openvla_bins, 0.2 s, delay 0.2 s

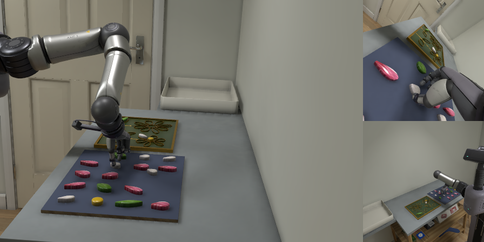R -187 113 1245, -5 95 30, 30 -27 92, 13, tips 13 22 104, 13 58 105, 5 36 62, -8 34 55. Base. Camera 520, 5 -95 -30

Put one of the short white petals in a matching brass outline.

128 128 128 128 128 128 31 128 132 128 128 125 128 128 128 128 128 128 128 128 128 128
